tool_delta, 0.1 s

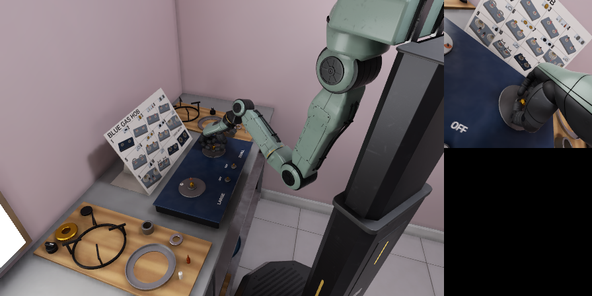R -33 796 1029, 0 100 -1, -95 0 31, 7, tips 22 37 129, 24 75 131, 8 52 89, -13 49 80. Base. Camera 865, 1 61 80, 100 -1 0

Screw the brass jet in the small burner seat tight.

R488500500500500500499t500501500i500500500m500500500r500500499
